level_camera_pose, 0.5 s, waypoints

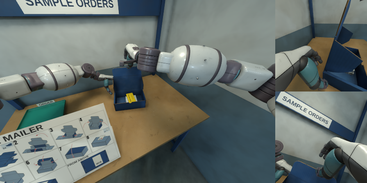R -63 226 563, -31 75 58, -13 -63 76, 44, tips 21 26 153, 30 90 154, 6 91 155. L -189 488 600, 38 87 -32, -64 0 -77, 68, tips 21 -14 153, 30 -102 155, 5 -102 155. Base. Head 3 40. Camera 567, 0 64 77, 100 0 0
R484556391469575558487437576044t500500500i500500500m500500500 L453622400538587468436500423068t500500500i500500500m500500500 B500500500 E500500

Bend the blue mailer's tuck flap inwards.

R472556390469575558487436576044 L454622400539587468436500423068
